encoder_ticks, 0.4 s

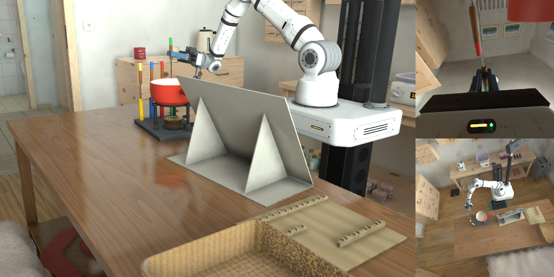R joints 82 50 100 99 100 31, 352 -523 281, 97 9 23, -9 100 0, 12. Torso joints 513. Base. Camera 1126 914 449, -53 -79 -31, -83 55 1
2982,2617,3187,3176,3190,2396,12,513,0,0,2048

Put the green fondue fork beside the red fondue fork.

2981,2627,3184,3175,3191,2388,0,513,0,0,2048
